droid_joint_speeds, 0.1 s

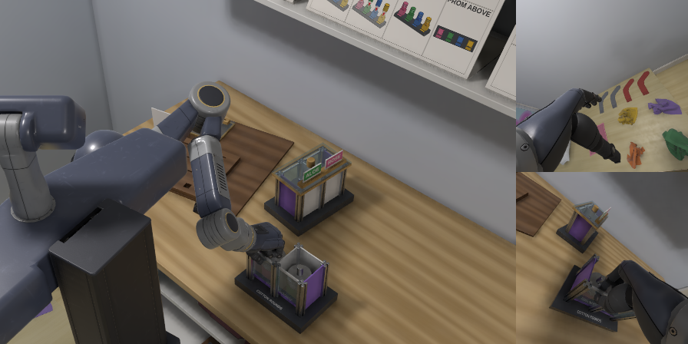R joints 98 91 112 127 -40 -95 -125, -149 -418 126, -4 -9 -100, -29 -95 10, 0, tips 16 39 124, 18 53 126, 6 45 63, -10 44 57, -21 40 53. L joints -58 79 38 76 -59 -98 0, 545 -43 337, 0 0 -100, -100 0 0, 96, tips 15 12 123, 21 -106 124, 4 -106 125, -13 -107 122, -28 -104 102. Torso joints 577. Base. Camera -668 465 1292, 39 -64 -66, -85 -53 1

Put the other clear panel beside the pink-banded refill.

[0.00, 0.01, -0.03, 0.02, -0.03, -0.03, 0.00, 1.00, -0.001, -0.016, 0.000, -0.009, 0.024, 0.001, 0.000, 0.000, 0.000, 0.000, 0.000, 0.000, 0.000, 0.000, 0.000, 0.00, 0.00, 0.00, 0.00, 0.00, 0.00, 0.00, 0.00, 0.000, 0.000, 0.000, 0.000, 0.000, 0.000, 0.000, 0.000, 0.000, 0.000, 0.000, 0.000, 0.000, 0.000, 0.000, 0.000, 0.000, 0.000, 0.00]
